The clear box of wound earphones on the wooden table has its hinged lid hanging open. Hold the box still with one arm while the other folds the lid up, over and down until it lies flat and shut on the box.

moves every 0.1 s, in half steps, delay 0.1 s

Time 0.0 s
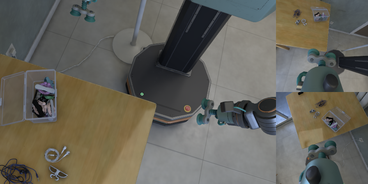C567 R481675372486588455409506540040e514557417 L570677302443577527535493593040e655590322

hold
R500502500 L500502500
R500512500e500512500 L500512500e500512500
R500524500e502524500 L500524500e500524500
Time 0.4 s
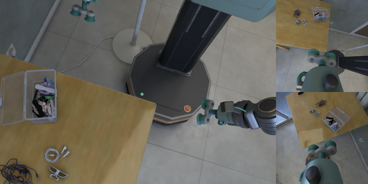C567 R481675372486588455409506540040e513557417 L570677302443577527535493593040e655590322

R500534500e504534502 L500534500e502534500
R500542500e498540500 L500542500e500542500
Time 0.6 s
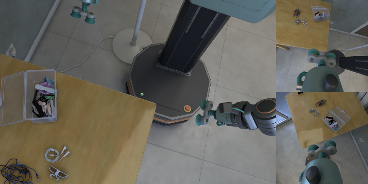C567 R481677373486588455409506540040e513559417 L570680302443577527535493593040e655592322

R500550500e490546496 L500552500e498548496
R500550500e490544494 L500550500e498546498
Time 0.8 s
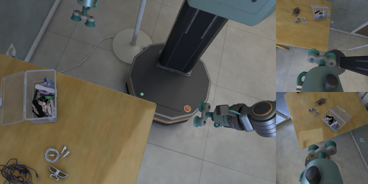C567 R481682372486588455409506540040e513564417 L570685302443577527535493593040e655597322

R500544500e496542498 L500542500e500540500
R500540500e500540500 L500538500e500540500
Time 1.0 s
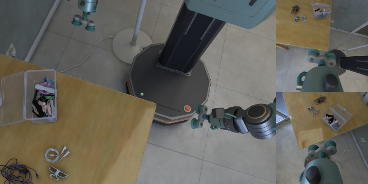C567 R481688372486588455409506540040e512569416 L570690302443577527535493593040e655602321

R502538500e500540500 L502538500e500540500
R502538500e502538502 L502538500e500538500
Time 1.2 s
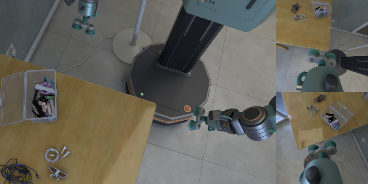C567 R481692372486588455409506540040e512574416 L570695302443577527535493593040e655607321

R500538500e502540500 L500540500e500540500
R500538500e504540502 L500538500e500540500
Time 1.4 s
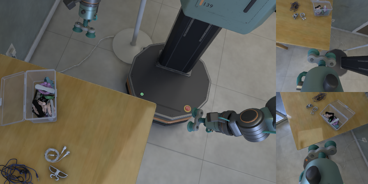C567 R482697372486588455409506540040e512578416 L570699302443577527535493593040e655611321

R500542500e500542500 L500542500e500542500
R500542500e498542500 L500542500e500542500
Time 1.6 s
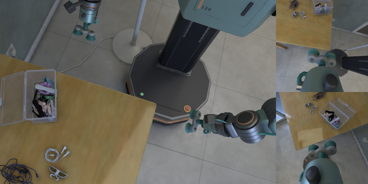C567 R481700372486588455409506540040e512582416 L570703302443577527535493593040e655615321

R500540500e500540500 L500540500e500540500
R500538500e504538502 L500538500e500538502
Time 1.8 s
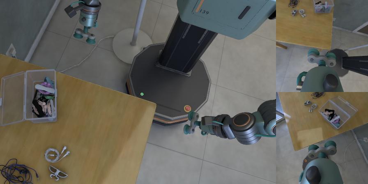C567 R481706372486588455409506540040e512587416 L570708302443577527535493593040e655620321

R500540502e502540500 L500540500e500540500
R500540502e500540500 L500540500e500542500
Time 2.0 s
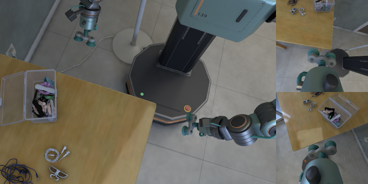C567 R481710372486588455409506540040e512591416 L570713302443577527535493593040e655624322

R502540500e500540500 L500540500e502540500
R500536500e504538502 L500536500e502538502
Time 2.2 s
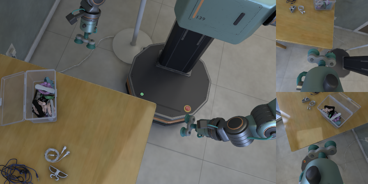C567 R481715373486588455409506540040e512596416 L570717302443577527535493593040e655629321

R500528500e514534508 L502528500e504534504
R500516500e512522508 L502516500e502522504
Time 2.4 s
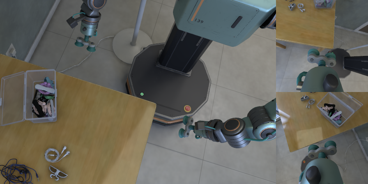C567 R481719372486588455409506540040e512600416 L570721302443577527535493593040e655633321

hold
hold
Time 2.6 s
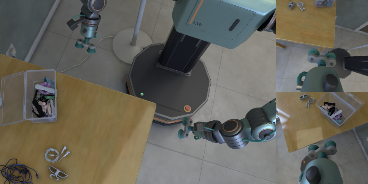C567 R481721372486588455409506540040e514603417 L570723302443577527535493593040e655636322

hold
hold
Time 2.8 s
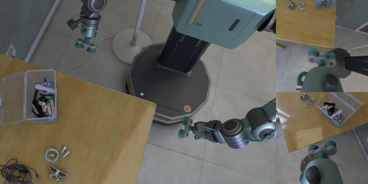C567 R481721372486588455409506540040e514603417 L570723302443577527535493593040e655636322

hold
R486508502494494502500e476510498 L478506516500498506500
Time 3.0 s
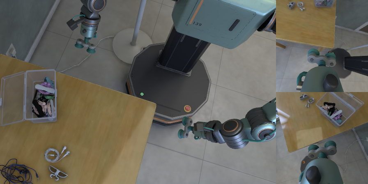C567 R481721372486588455409506540040e514603417 L570723302443577527535493593040e655636322

R468518502488488502500e450522499 L452514535502494514500
R450528503482484504500e426536501 L429520547502492520500
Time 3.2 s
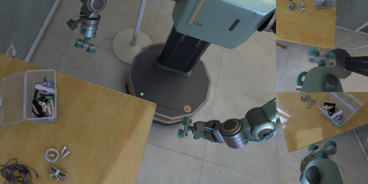C567 R480721373486588454408506539040e512604417 L568724303441576527534494594040e655637322

R440532505478480504500e412548503 L417524555502490524500
R436532505476478506500e408556503 L413528559504490526500
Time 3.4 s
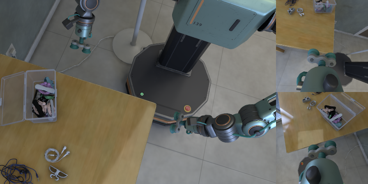C567 R475724373488584447406507533040e504607417 L561726308435572526532495595040e652640320

R438532505476478506500e410564501 L415530559504490528500
R440532505476478506500e416570501 L415532557504490530500
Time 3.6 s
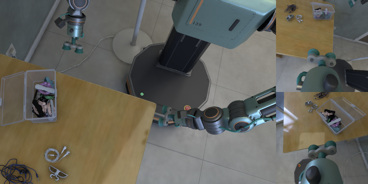C567 R468728373491579439403508524040e494613417 L551729315428565524529497596040e648645318

R440532505476480506500e422576501 L415536555504490530500
R438532505476480506500e426580509 L415542551504492528500
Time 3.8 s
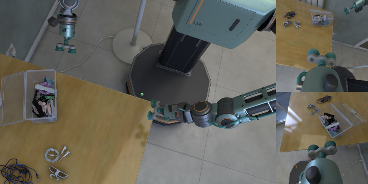C567 R461731374495573432401507515040e485621417 L542733321420556522526498597040e642652316

R438532507476478506500e428582533 L417548549504492530500
R440532505474478506500e435584551 L419554545504492532500
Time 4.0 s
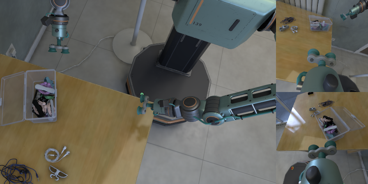C567 R454735374499567426400506507040e477629418 L532737327415548521523499597040e636661315

R442530503476480506500e443586541 L423556541504492530500
R450526503480484506500e456576523 L434550533504494526500
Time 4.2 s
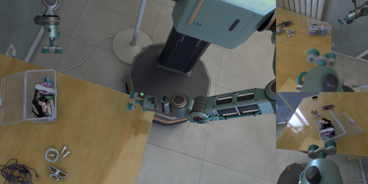C567 R447738375504560420400504497040e470639423 L523743332409537519521499598040e630673314

R462520505484488504500e468562520 L452540523502494520500
R482510502 L476524512500496512500
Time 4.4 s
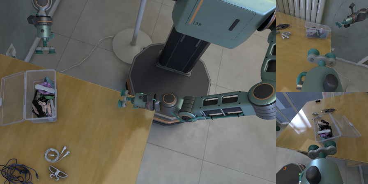C567 R441741375509553416400501491040e465647426 L515749336406528518518499598040e624685316

R496502502
L502500502500500502500
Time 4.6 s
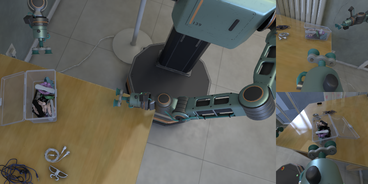C567 R439743375511550414401500488040e463651427 L512752337404524517517500599040e622691317

hold
hold
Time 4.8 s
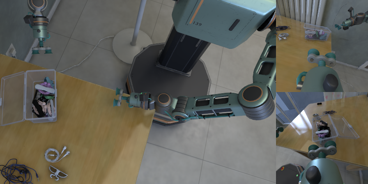C567 R439743376510550414401500488040e463651428 L512752338404523516517500599040e622691317

hold
R498512494492500500500 L500500500
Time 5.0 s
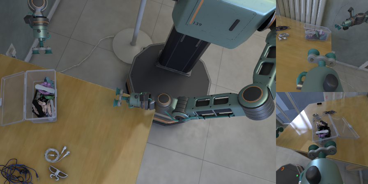C567 R439743376510550414401500488040e463651427 L512752338404523516517500599040e622692317

R496524486482500498500
R494538482474498496500
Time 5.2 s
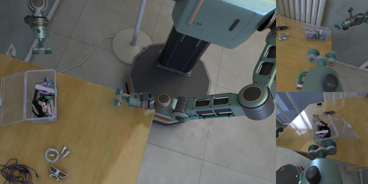C567 R439744375510548413401500488040e462653429 L512752338404522516517500599040e622692317

R492546480468500496500
R492548476466502496500
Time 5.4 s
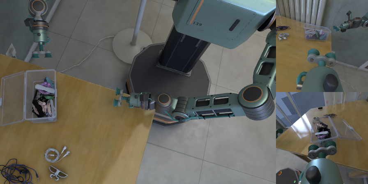C567 R438748373512540409401500487040e459662434 L512752338404523516517500599040e622692317

R494548474468500496460
R496544470470500496500
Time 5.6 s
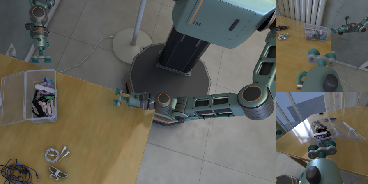C567 R437752371512530405401500488040e457676441 L512752338404523516517500599040e621692317

R498538468474502496500
R500520472484502498500
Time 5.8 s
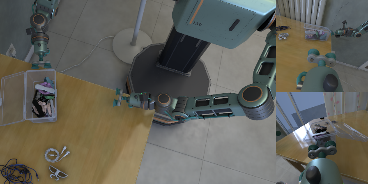C567 R437757368513519403401500487040e458690450 L512752338404523516517500599040e622692317

R504504476
R506498480
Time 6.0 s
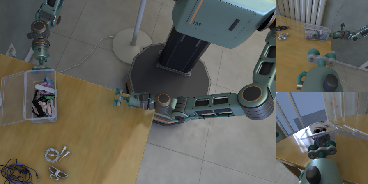C567 R436761365512510401401500488000e460700454 L512752338404523516517500599040e621692317

R504500486
R500500492
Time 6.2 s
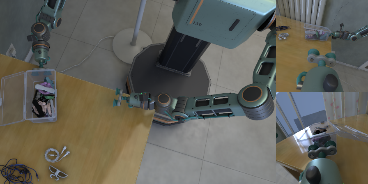C567 R437761362512509401401500488000e460701454 L512752338404523516517500599040e621692317

hold
hold
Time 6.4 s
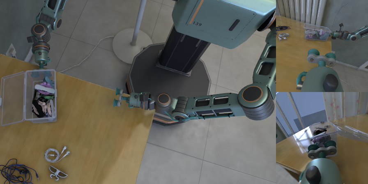C567 R437761361512508401401500488000e461702454 L512752338404523516517500599040e621692317

hold
hold
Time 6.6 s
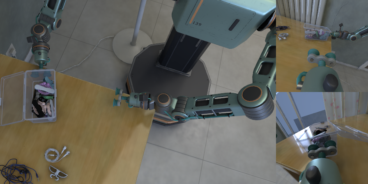C567 R437761361512508401401500488000e461702454 L512752338404523516517500599040e621692317

hold
R510500498500502500500
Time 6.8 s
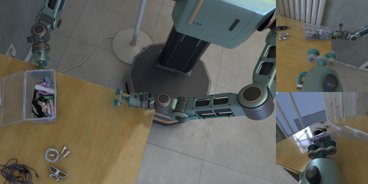C567 R437761361512508401401500488000e461702454 L512752338404523516517500599040e621692317

R528500494500504500500
R550500489502506500500
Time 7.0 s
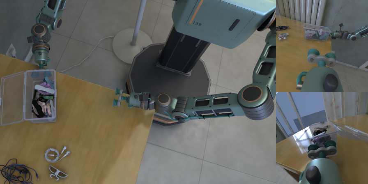C567 R437761360511508401401500489000e461701454 L512752338404523516517500599040e621692317

R570500485502510500500
R586500481500512500500
